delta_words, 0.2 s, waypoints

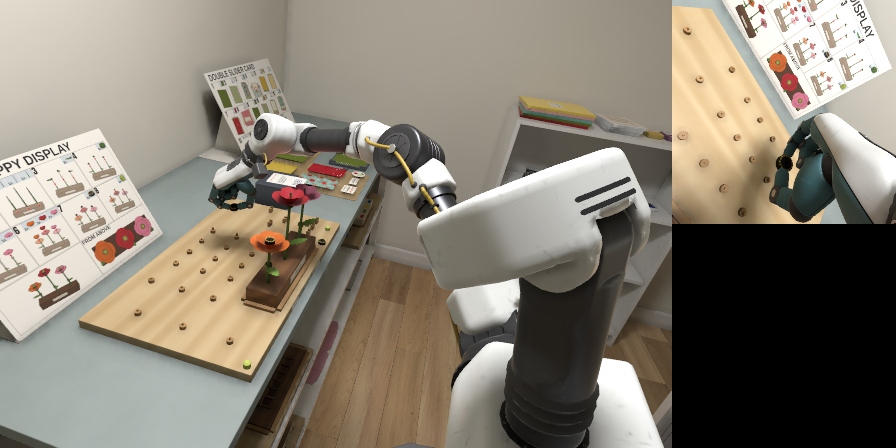R -187 473 868, 9 97 21, -100 9 -2, 7, tips 17 32 106, 18 62 107, 6 44 66, -10 42 59, -22 41 54. Base. Camera 618, 6 49 87, 99 -11 0

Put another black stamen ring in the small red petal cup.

R right 0 close 2t500501499i500497499m500500501r500500500l501500500 B513525474
